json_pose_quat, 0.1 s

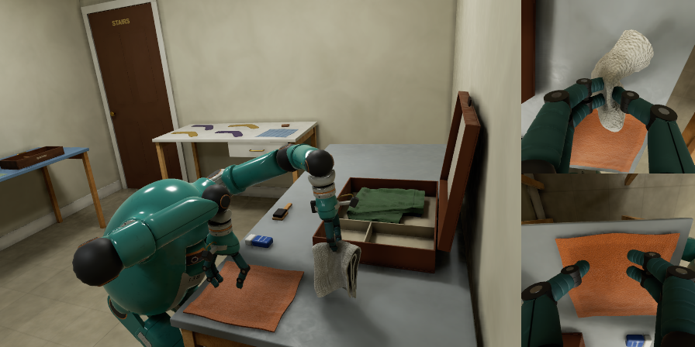R 385 -189 930, 0 -1 -100, -100 -9 0, 46, tips 0 -32 145, 12 31 146, -12 31 147. L 613 5 973, 12 1 -99, 25 -97 2, 3, tips 0 12 144, 12 -9 146, -12 -8 146. Base. Camera 916 -888 1506, -47 82 -31, 88 46 -10
{"right": {"position": [0.385, -0.189, 0.930], "rotation": [0.004, 0.737, -0.675, 0.003], "gripper": 0.046, "thumb": [0.000, -0.032, 0.145], "index": [0.012, 0.031, 0.146], "middle": [-0.012, 0.031, 0.147]}, "left": {"position": [0.613, 0.005, 0.973], "rotation": [0.004, 0.990, 0.125, 0.061], "gripper": 0.003, "thumb": [0.000, 0.012, 0.144], "index": [0.012, -0.009, 0.146], "middle": [-0.012, -0.008, 0.146]}, "base": [0.000, 0.000, 0.000]}

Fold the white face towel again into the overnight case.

{"right": {"middle": [-0.012, 0.031, 0.146]}, "left": {"position": [0.619, 0.024, 0.987], "rotation": [0.014, 0.980, 0.182, 0.073], "gripper": 0.000, "thumb": [0.000, -0.017, 0.125], "index": [0.012, 0.016, 0.133], "middle": [-0.012, 0.015, 0.133]}}
